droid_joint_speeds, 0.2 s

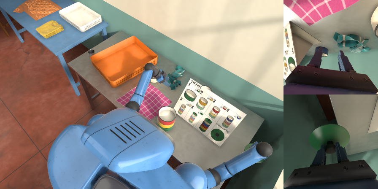R joints 36 34 99 6 -108 -9, 565 -548 112, 40 -18 -90, 41 91 0, 32. L joints 8 52 61 37 -91 -56, 771 178 128, 37 -55 -75, 83 56 0, 49. Torso joints 557. Base. Camera -149 -144 1298, 50 30 -81, 51 -86 -1

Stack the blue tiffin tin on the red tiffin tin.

[0.01, 0.00, -0.02, 0.01, 0.01, -0.01, 1.00, -0.01, 0.00, 0.01, -0.01, 0.00, 0.01, 0.48, 0.000, 0.090, 0.271, -0.58]
